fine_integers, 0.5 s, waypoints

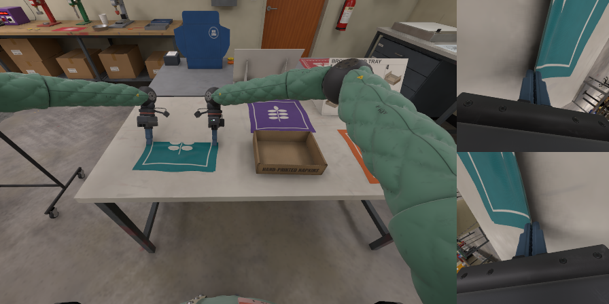R 763 66 20, -57 1 -82, 82 -2 -57, 2. L 770 376 20, -57 1 -82, -82 2 57, 2. Base. Head 0 45. Camera 148 4 586, 70 0 -71, 0 -100 0
76268,6625,2025,-18900,-18507,5848,216,76966,37597,1954,18537,-18998,-5865,215,0,0,0,-11,7838

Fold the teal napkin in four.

76392,6621,2266,-18891,-18503,5865,2235,76994,37556,2317,18568,-18991,-5939,2215,-7,22,3,-16,7818
